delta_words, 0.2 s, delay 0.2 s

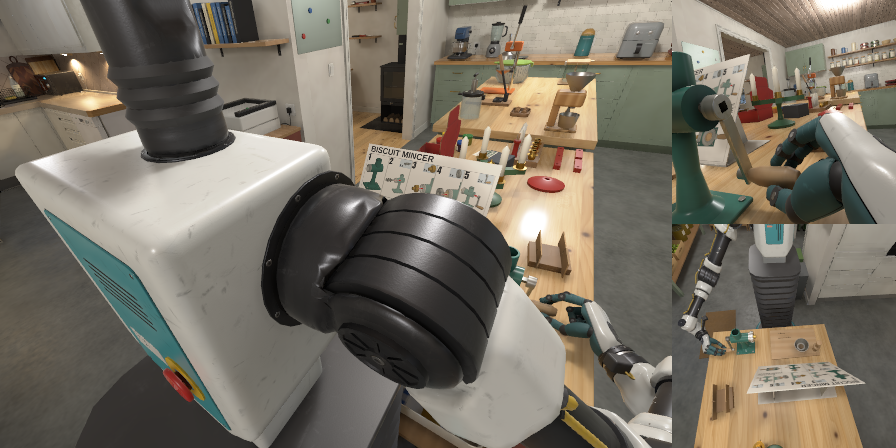R 434 582 459, -49 46 74, 50 -54 67, 16, tips 15 30 124, 24 61 125, 6 62 125, -10 43 56, -22 42 51. Base. Camera 1492, -4 56 83, 100 8 0

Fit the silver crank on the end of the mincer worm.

R left 4 up 1 away 3 close 15t507532487i497482492m499484493r500500500l501499501 B500500500
